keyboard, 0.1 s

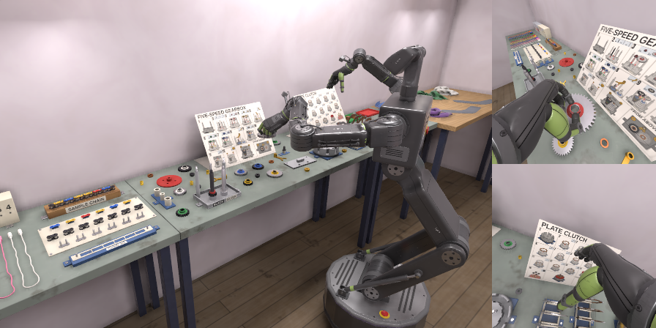R 512 446 1997, -16 98 -8, -47 0 88, 96, tips 15 -12 123, 21 106 124, 4 106 125, -13 107 122, -28 104 102. L 97 576 1595, -19 87 46, 92 0 39, 10, tips 17 -29 107, 18 -64 108, 6 -45 62, -10 -43 56, -22 -42 51. Base. Camera 769, 0 42 91, 100 1 0

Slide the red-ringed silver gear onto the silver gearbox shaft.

L> a13 r4 s17 i1 q2 x10
